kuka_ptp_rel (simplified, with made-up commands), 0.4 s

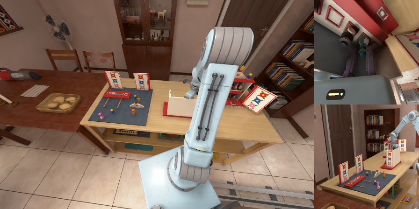R joints 29 24 -5 116 -9 48 103, 426 -241 182, 0 0 -100, 47 -88 0, 20. Torso joints 526. Base. Head -19 49. Camera 13 159 710, 62 -21 -76, -32 -95 0

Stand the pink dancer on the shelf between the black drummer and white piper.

PTP_REL {A1 1.37, A2 -1.78, A3 1.54, A4 -1.50, A5 -2.28, A6 3.79, A7 -0.12}
